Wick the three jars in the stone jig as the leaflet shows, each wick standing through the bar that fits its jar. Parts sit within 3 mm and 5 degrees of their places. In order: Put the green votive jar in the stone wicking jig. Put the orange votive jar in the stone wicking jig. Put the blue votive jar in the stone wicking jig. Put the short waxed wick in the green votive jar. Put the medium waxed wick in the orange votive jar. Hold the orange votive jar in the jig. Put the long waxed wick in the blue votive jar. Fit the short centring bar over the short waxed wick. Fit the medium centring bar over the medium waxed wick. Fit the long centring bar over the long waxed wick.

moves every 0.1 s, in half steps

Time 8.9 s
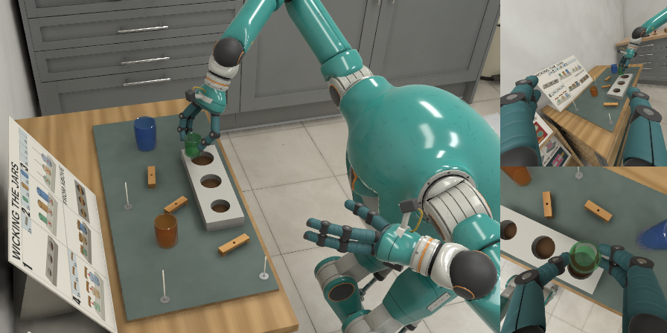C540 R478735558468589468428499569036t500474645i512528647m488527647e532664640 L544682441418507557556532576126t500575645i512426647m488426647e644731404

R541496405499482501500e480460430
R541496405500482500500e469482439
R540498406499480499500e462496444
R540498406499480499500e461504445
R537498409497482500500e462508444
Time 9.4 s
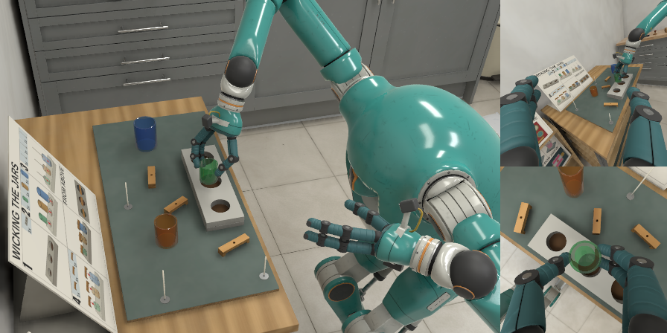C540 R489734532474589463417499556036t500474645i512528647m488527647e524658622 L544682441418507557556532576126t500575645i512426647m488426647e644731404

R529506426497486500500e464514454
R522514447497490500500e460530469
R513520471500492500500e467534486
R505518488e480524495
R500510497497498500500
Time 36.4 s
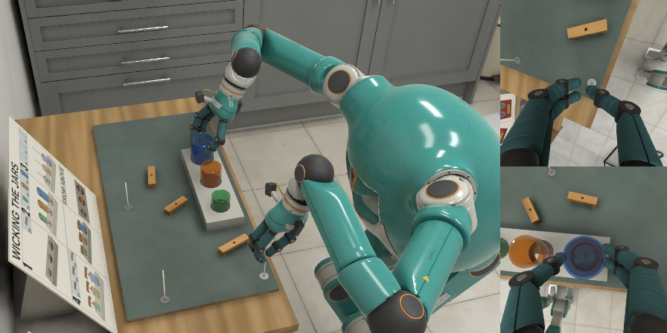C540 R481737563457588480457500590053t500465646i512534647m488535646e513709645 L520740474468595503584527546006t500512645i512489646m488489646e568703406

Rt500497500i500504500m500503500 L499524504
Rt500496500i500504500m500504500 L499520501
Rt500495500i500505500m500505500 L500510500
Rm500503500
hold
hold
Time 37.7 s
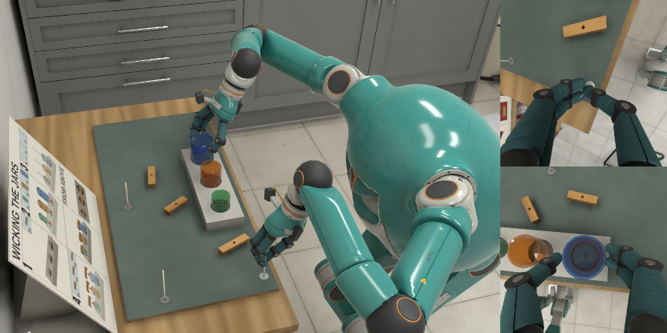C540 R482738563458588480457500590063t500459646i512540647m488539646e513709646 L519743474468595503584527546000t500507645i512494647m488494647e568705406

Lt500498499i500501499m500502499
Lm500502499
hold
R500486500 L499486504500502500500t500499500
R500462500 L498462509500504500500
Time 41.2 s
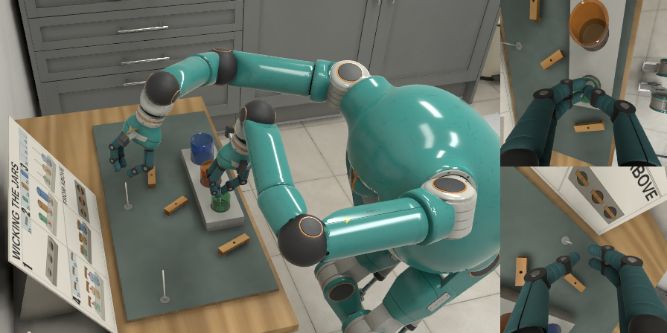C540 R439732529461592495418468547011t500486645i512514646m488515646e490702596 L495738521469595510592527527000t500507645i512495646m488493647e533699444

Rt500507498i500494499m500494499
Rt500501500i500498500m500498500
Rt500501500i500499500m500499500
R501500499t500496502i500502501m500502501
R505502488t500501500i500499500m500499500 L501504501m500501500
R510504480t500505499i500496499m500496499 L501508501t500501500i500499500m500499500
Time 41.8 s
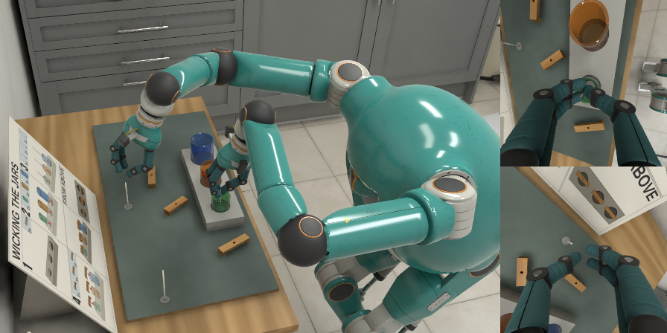C540 R439732528461592495418468547006t500488645i512511646m488512646e490702596 L495738521469595510592528527000t500507645i512495646m488493647e533700444

R510506480t500499500i500501500m500500501 Lt500503500i500497500m500498500
R509508484t500498501m500501501 Lt500504500i500496500m500496500
Rm500502501 Lt500505500i500495500m500495500
R501502499 Lt500506500i500494501m500494500
Li500495501
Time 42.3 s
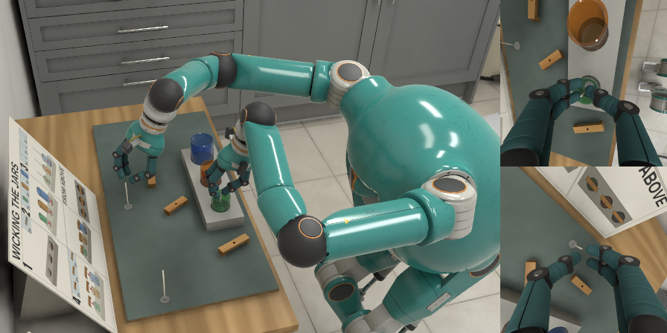C540 R441733525461592495418468547007t500488645i512512646m488511647e490703593 L495739521469595510592528527004t500511645i512490646m488489647e533700444

L500496500t500506501i500496501m500496500
L500476500
L500452494500496500500t500505501
L492442473501490501500t500501500
L482446446502484504500t500499500
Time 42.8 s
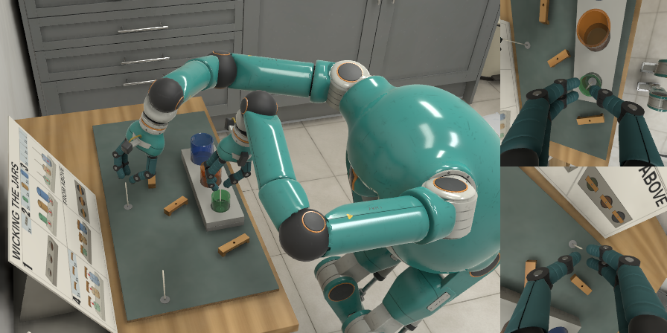C540 R441733525461592495418468547007t500488645i512512646m488511647e490703594 L494731519468594509591528530014t500517646i512487647m488485647e533695444

L471464419502478504500
L466486407502478504500m500501500
L463496401503478506500
L464498400502478507500
L466500401500476506500
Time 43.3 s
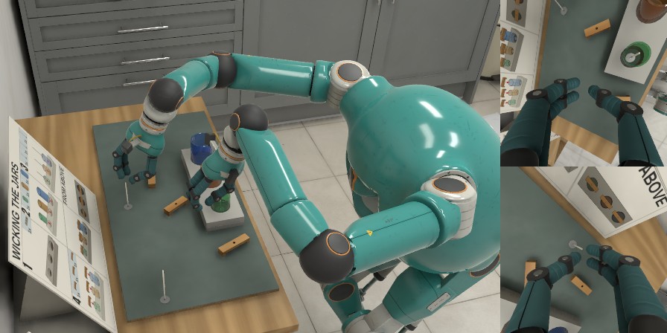C540 R441733525461592495418468547007t500488645i512512646m488511647e490703594 L485726495462593504582531548012t500516646i512486647m488486647e542695429

L464500400500476506500
L464498400500478506500
L464498400500478506500
L466500401500476506500
L465502405500478506500
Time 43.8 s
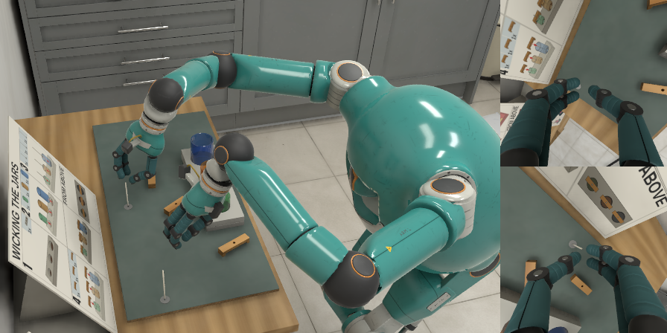C540 R441733525461592495418468547007t500488645i512512646m488511647e490703594 L475726468458591496568534565012t500516646i512486647m488486647e551696419

L471508422500482506500
L479514440499486504500
L488520465499490504500
L494520486500492503500
L500512497
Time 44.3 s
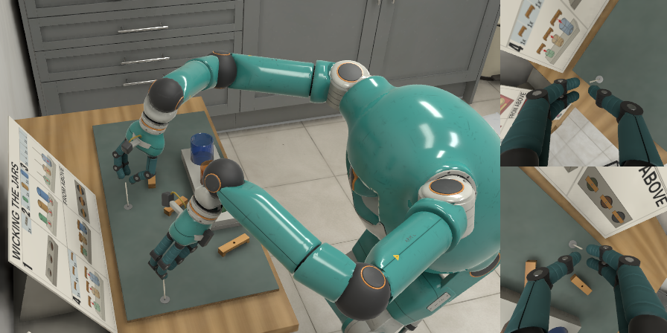C540 R441733525461592495418468547007t500488645i512512646m488511647e490703594 L470729454456589491558536573012t500516646i512486647m488486647e554699416

hold
hold
hold
R492504490 Lt500498499i500502499m500502499
R486510482
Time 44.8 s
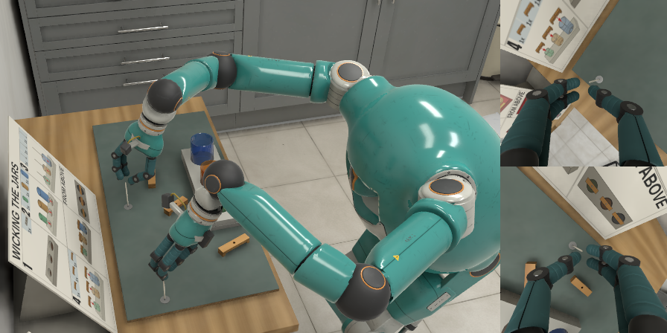C540 R440734524461592495418468547007t500488645i512512646m488511647e489703593 L470730454456589491558536573011t500515645i512487646m488487646e554699416

R488520484 Li500501500m500501500
R492524490499500501500 Lt500499500i500501500m500501500
R497524497
R500518500
R500510500
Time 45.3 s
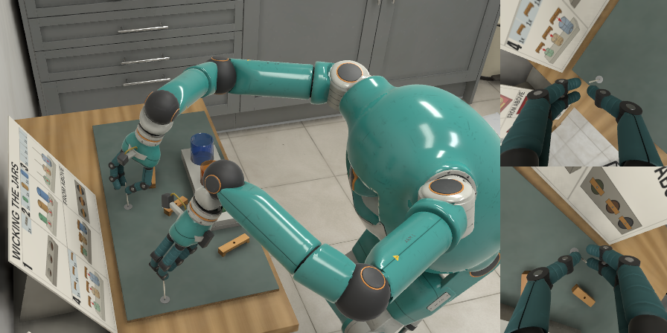C540 R439739522461592495418468547007t500488645i512512646m488511647e489705591 L470730454456589491558536573008t500514645i512488646m488488646e554699416

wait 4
Rt500505500i500496500m500495500
hold
Rt500505500i500496500m500495500
Rt500504500i500495500m500495500
hold
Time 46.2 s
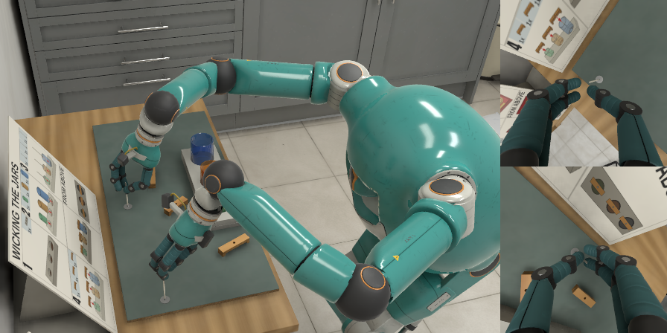C540 R439739522461592495418468547000t500493646i512508646m488507647e489705591 L470730454456589491558536573008t500514645i512488646m488488646e554699416

Rt500501499i500500499m500498499
Rt500501499i500501500
hold
Rt500503499i500499500m500498499
R503486500500498500500i500499500
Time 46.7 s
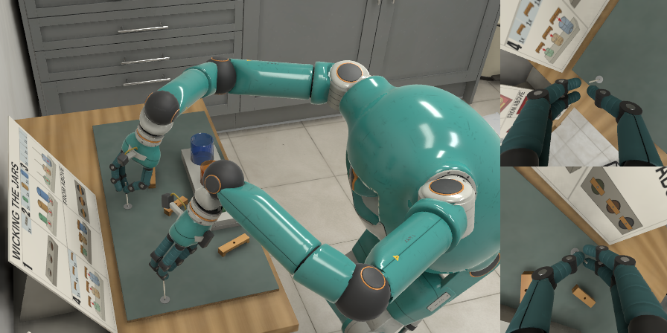C540 R439739522461592495418468547000t500493645i512507646m488506647e489705591 L470730454456589491558536573008t500514645i512488646m488488646e554699416

R509462502500494500500
R529444510500490500500m500497499
R558440523500484500500t500501500
R581446530499480499500
R591458534499480499500e511476562
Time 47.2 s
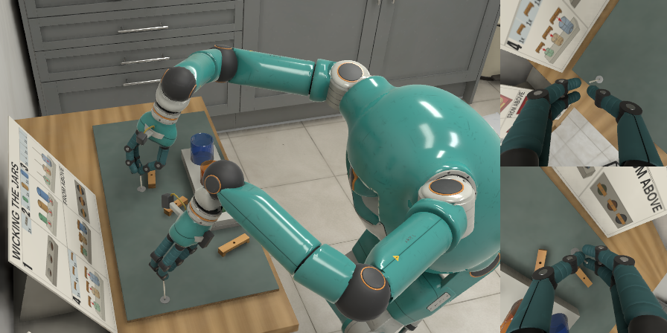C540 R450726526461592490413467538000t500494645i512506646m488506647e490700599 L470730454456589491558536573008t500514645i512488646m488488646e554699416

R596468534501480499500e514468562
R598470535501480499500e518468557
R598468535500480497500e521466554
R596468534500480497500e523462548
R589476530501480499500e522470544
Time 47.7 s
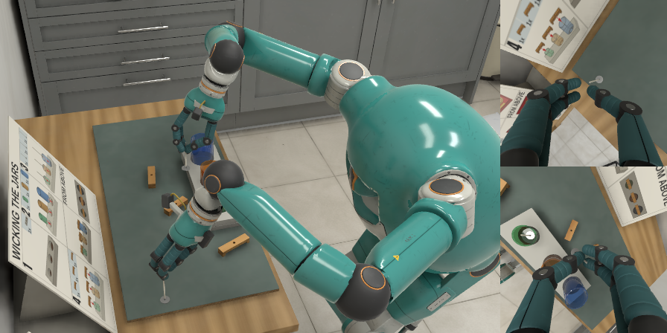C540 R476717535463591483408467521000t500493646i512506646m488506647e495691614 L470730454455589491558536573008t500514645i512488646m488488646e554699416

R573490526501484499500
R550502519500490497500
R529512510500492497500
R511514502
hold
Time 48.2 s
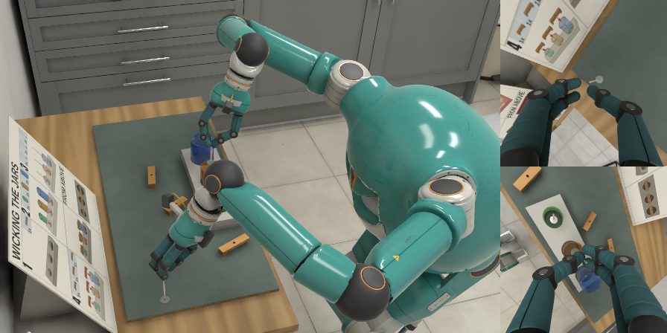C540 R488718539465592480406467511000t500493646i512506646m488506647e498690620 L470730454456589491558536573008t500514645i512488646m488488646e554699416

hold
R500500500
hold
hold
R500528503
R502554504
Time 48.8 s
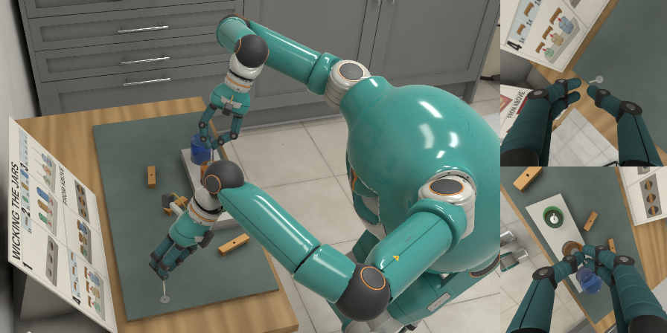C540 R488720539466592480406468511000t500493646i512506646m488506647e498691621 L470730454455589491558536573008t500514645i512488646m488488646e554699416

R502564504
R501560501
R500546500
R500530500
R500514500
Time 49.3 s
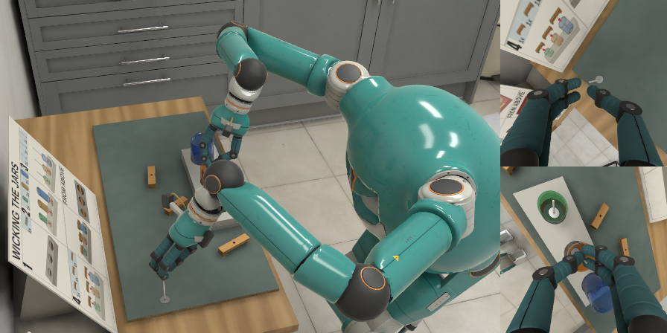C540 R488734540466592480406468511000t500493646i512506646m488506647e498697623 L470730454456589491558536573008t500514645i512488646m488488646e554699416

hold
hold
hold
hold
R500504500m500499500 L492504512
R499506499t500499500m500499500 L485510519
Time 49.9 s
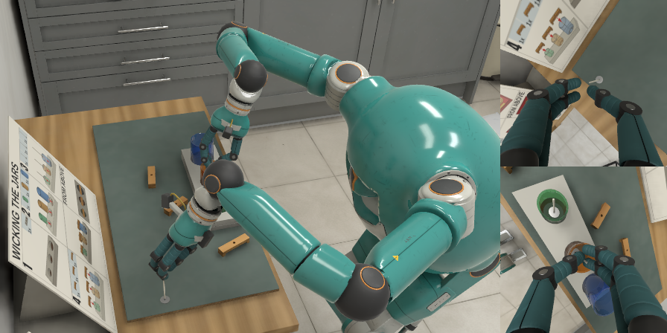C540 R489735540466592480406468511000t500493646i512506646m488506647e498698624 L470730455456589491558536573008t500514645i512488646m488488646e553699416

R497506500t500498500i500502500m500502500 L487520518
Rt500497500i500503500m500503500 L492526512
Rt500496500i500505500m500504500 L497524506
Rt500493500i500507500m500507500 L499518501
hold
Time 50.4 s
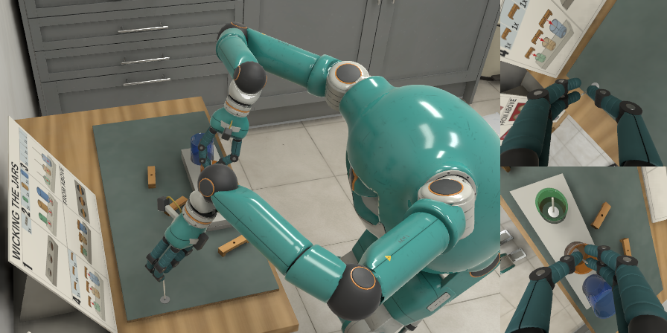C540 R488735540466592480406468511004t500489646i512510646m488510647e498698624 L468736457456589491558536573008t500514645i512488646m488488646e551702418

Rt500495500 L500502500
Rt500496500
Rm500502500
hold
Rt500496501
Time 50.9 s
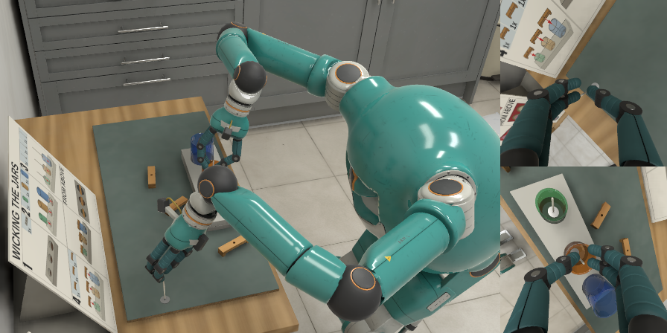C540 R488735540466592480406468512011t500486645i512514646m488513646e498698624 L468736457456589491558536573008t500514645i512488646m488488646e551702418

hold
Rm500503500
Lt500498500i500502500m500503500
Rm500504501 Lt500496500i500504500m500504500
Rt500498501m500503501 Lm500504500
Rt500500501m500501501 Lt500496500i500504500m500504500
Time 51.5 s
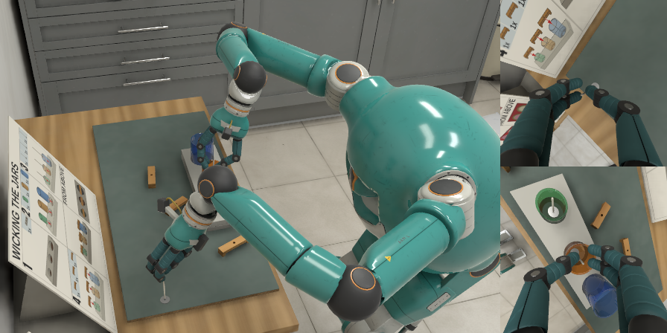C540 R488735540466592480406468511011t500485645i512514646m488514646e498698624 L468736457456589491558536573002t500511645i512491646m488491646e551702418

Lt500496500i500504500m500504500
Rt500501500i500499500 Li500504500m500504500
Rm500499500 Lt500500501i500500501m500501500
Lt500500499i500500499
Rt500499500 Lt500498499i500501499m500502499
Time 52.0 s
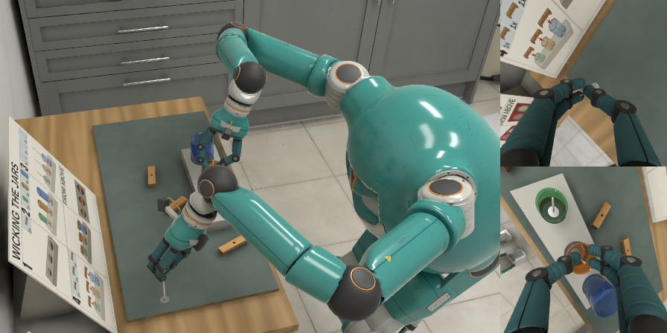C540 R488735540466592480406468511009t500487645i512513646m488514646e498698624 L468736457455589491558536573000t500508645i512494647m488494647e551702418

Rt500497501i500501501m500500501
Rm500501500 Li500501500
Rt500496501i500501500 Lt500499500
R500496500m500501500 L500496500
R500474500499498499500 L500476506500504500500
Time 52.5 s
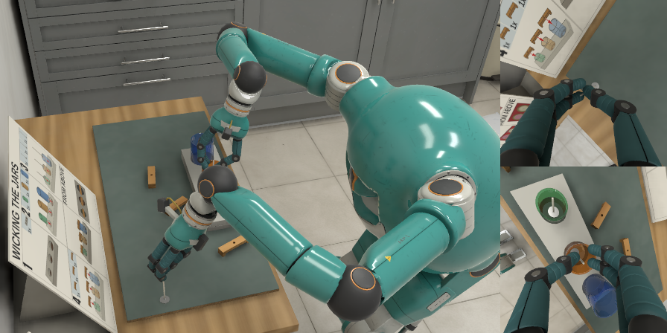C540 R488735540466592480406468511011t500485645i512514647m488513646e498698624 L468736457456589491558536573000t500507645i512495646m488494646e551702418

R496450502500494497500t500497501 L502454515500506500500
R472442513497484494500t500499500e517474520 L508446545500510500500
R446450524494476489500t500501500 L511452577500514500500
R424470533494470486500 L512464597499516499500
R411488538495468485500 L512476603499516499500
